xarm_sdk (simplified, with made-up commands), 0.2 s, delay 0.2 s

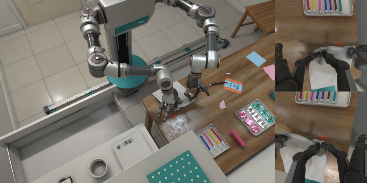R 755 -76 844, 39 17 -90, 22 -97 -9, 0, tips 0 -11 145, 23 100 132, 0 7 145, -23 99 132. L 757 47 855, 39 -18 -90, -17 -98 12, 1, tips 0 11 145, 23 -100 131, 0 -8 145, -23 -100 131. Base. Camera 1044 -497 1857, -42 25 -87, 50 86 1
right.set_servo_cartesian([755.2, -75.8, 844.2, -174.6, -24.7, 10.6])
right.set_gripper_position(0)
right.move_thumb(0.0, -10.5, 145.1)
right.move_index(23.0, 99.8, 131.7)
right.move_middle(0.0, 7.2, 144.6)
right.move_ring(-23.0, 98.9, 131.7)
left.set_servo_cartesian([757.4, 47.1, 855.3, 172.2, -24.1, -6.7])
left.set_gripper_position(6)
left.move_thumb(0.0, 10.7, 145.0)
left.move_index(23.0, -99.5, 131.0)
left.move_middle(0.0, -7.9, 145.1)
left.move_ring(-23.0, -100.1, 131.4)
base.move(0.0, 0.0, 0.0)

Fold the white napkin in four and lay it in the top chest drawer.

right.set_servo_cartesian([797.7, -76.3, 852.7, -175.9, -29.9, 10.4])
right.move_thumb(0.0, -7.8, 143.7)
right.move_index(23.0, 102.3, 129.3)
right.move_middle(0.0, 1.5, 141.9)
right.move_ring(-23.0, 99.2, 132.3)
left.set_servo_cartesian([800.6, 45.9, 863.4, 172.8, -29.4, -6.6])
left.set_gripper_position(0)
left.move_thumb(0.0, 7.6, 143.9)
left.move_index(23.0, -99.7, 130.9)
left.move_middle(0.0, -0.3, 141.8)
left.move_ring(-23.0, -99.3, 131.9)
base.move(0.0, -0.1, 0.0)
